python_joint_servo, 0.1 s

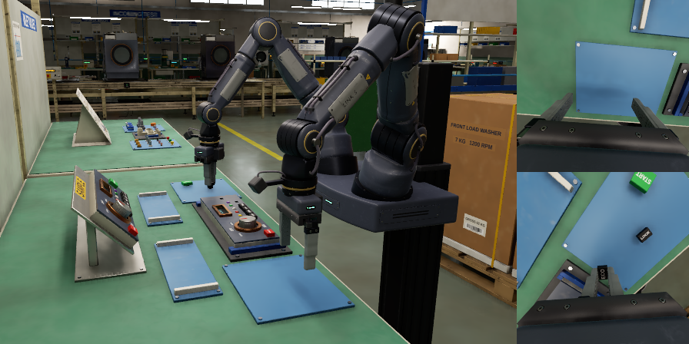R joints -6 36 -17 105 -17 38 52, 452 -257 883, 0 -1 -100, -71 -70 0, 17. L joints 26 29 -3 94 -22 50 -15, 439 435 920, 0 0 -100, 1 -100 0, 110. Torso joints 538. Base. Camera 795 1245 1302, -31 -92 -24, -95 32 1
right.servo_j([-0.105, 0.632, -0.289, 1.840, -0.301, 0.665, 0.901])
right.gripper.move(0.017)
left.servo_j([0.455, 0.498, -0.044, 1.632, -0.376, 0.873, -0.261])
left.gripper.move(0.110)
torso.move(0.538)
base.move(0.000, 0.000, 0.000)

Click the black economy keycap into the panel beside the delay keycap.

right.servo_j([-0.307, 0.663, -0.342, 1.913, -0.258, 0.621, 1.299])
right.gripper.move(0.009)
left.servo_j([0.456, 0.499, -0.044, 1.632, -0.376, 0.872, -0.262])
